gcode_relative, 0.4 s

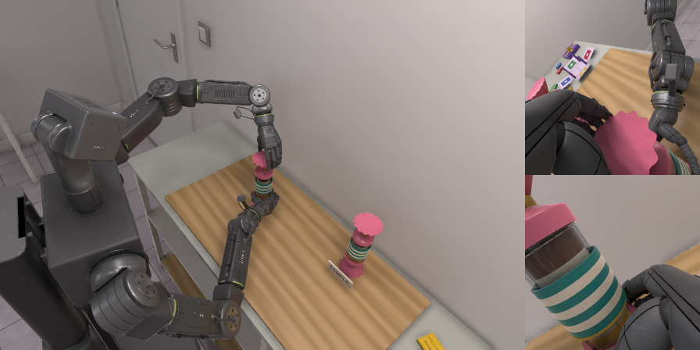R 566 163 78, 27 91 -30, 96 -28 0, 56, tips 13 9 104, 18 77 108, 3 76 106, -11 75 102, -23 76 91. L 568 163 241, 0 0 -100, 9 100 0, 77, tips 12 5 104, 18 -86 104, 3 -82 106, -11 -79 103, -23 -80 90. Base. Camera 134 -605 1016, 35 63 -69, 89 -45 4

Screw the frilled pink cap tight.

T1 G91 G1 X0.0 Y0.0 Z0.0 A0.0 B0.0 C0.0 S41.1
T2 G91 G1 X0.1 Y-0.3 Z5.2 A0.0 B0.1 C1.5 S80.6
T2 M100 (thumb) 0.3 7.5 -1.6
T2 M100 (index) -0.1 -5.2 -1.2
T2 M100 (middle) 0.0 -5.8 0.0
T2 M100 (ring) -0.1 -9.0 0.5
T2 M100 (little) 0.1 -7.9 -4.9
